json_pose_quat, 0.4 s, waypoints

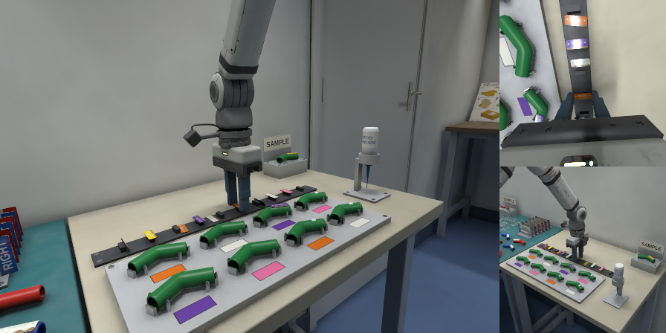R 614 59 25, 0 0 -100, 97 23 0, 34. Camera 113 238 235, 89 -37 -25, -39 -92 -4
{"arm": {"position": [0.614, 0.059, 0.025], "rotation": [0.001, -0.619, -0.785, 0.000], "gripper": 0.034}}

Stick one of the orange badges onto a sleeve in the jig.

{"arm": {"position": [0.610, 0.057, 0.039], "rotation": [0.001, -0.636, -0.772, 0.001], "gripper": 0.033}}
